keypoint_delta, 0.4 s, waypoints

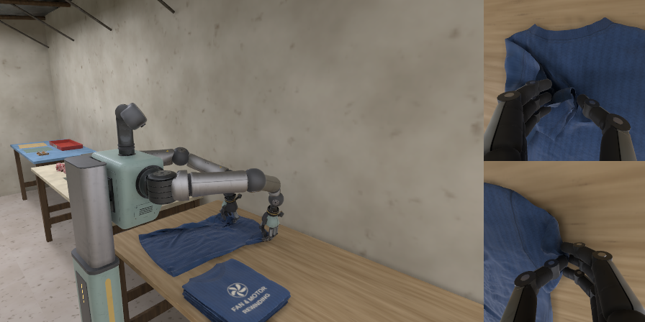R 132 768 1435, -18 97 17, 71 24 -67, 0, tips 0 -4 141, 23 4 144, 0 13 147, -23 3 143. L -58 754 1629, 2 92 39, 72 26 -65, 40, tips 0 29 145, 23 -28 147, 0 -28 147, -23 -28 146. Base. Camera 804, 0 24 97, 100 -1 0

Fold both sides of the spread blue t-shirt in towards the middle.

R500500500t500507496i500499499m500489496r500500501 L477462516512500491506503499t500500500i500500500m500499500r500499500
